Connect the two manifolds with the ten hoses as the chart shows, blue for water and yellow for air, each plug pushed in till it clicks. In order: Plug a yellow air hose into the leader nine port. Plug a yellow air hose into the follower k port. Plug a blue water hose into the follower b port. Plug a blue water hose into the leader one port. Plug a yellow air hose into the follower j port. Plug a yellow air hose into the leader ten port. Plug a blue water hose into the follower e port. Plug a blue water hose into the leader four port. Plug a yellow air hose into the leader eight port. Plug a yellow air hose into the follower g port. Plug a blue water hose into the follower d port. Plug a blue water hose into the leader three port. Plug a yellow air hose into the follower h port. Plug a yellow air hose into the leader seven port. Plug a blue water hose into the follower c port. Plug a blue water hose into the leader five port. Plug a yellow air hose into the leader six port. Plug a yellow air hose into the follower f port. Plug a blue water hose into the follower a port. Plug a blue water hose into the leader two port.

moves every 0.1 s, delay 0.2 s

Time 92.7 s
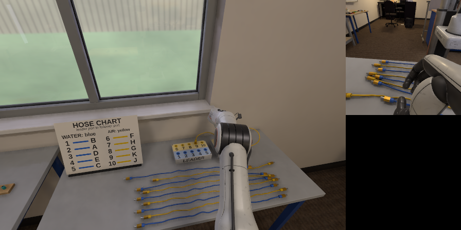C534 R599677399553585498497499400010t525544654i525589656m509562605r486557594l470555584e544584340

R500499499
hold
hold
hold
R504506498501497500500
R509513498501494500500
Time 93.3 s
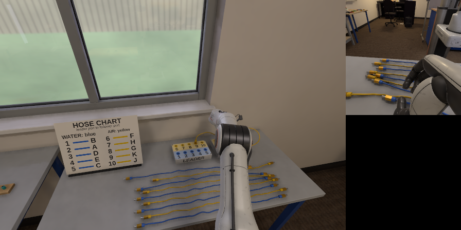C534 R600679399553585498497500400010t525544654i525589656m509562605r486557594l470555584e545586340

R512516498500494500500
R511515498500495501500
R510514499500496501500
R508512499
R506510499
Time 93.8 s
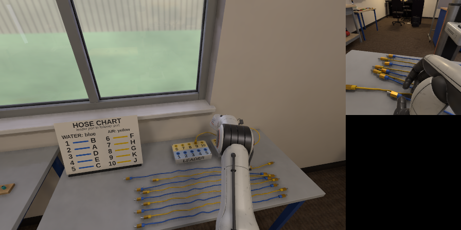C534 R604685399553585502505500400010t525544654i525589656m509562605r486557594l470555584e546586340

R503507499
hold
R500500499
hold
hold
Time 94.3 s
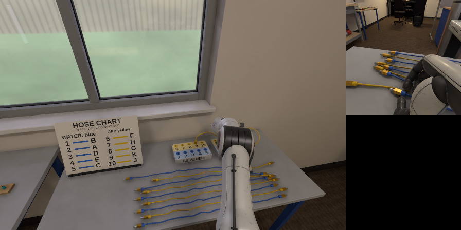C534 R607691399553585503507500400010t525544654i525589656m509562605r486557594l470555584e548589341

Rt500505500i501495500
hold
Ri500495500
Rt500502500i500495500
Rt499502500i500495500
Rt500503500i501495500
Rt500503500i501495500
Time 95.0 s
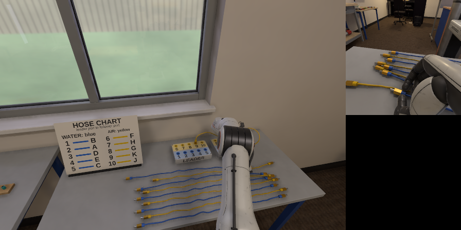C534 R607691399553585503507500400002t525549654i525583657m509562605r486557594l470555584e548589341

Rt500504500i500495500
Rt500503499i500496498
R499500499t502511494i502489493m500500497r500500497l501501497
Rt503518489i504482488m500500495r500500496l501501496
Rt503521488i504480487r500500496
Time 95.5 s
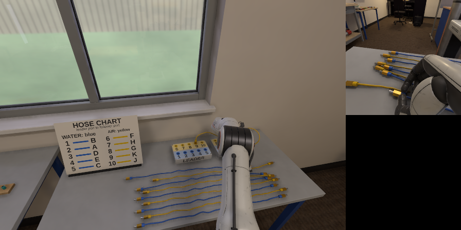C534 R607690399553585503507500400000t524551655i526579658m509562605r486557594l470555584e548589341

R500498499t503523488i504479487m500500495r500500496l501501496
R500495499m500500496r500500496
R500491500m500500496r500501496l500501497
R500489500t505523487m500500496r499501496l500501497
R500486499m500500496r499501496l500501497
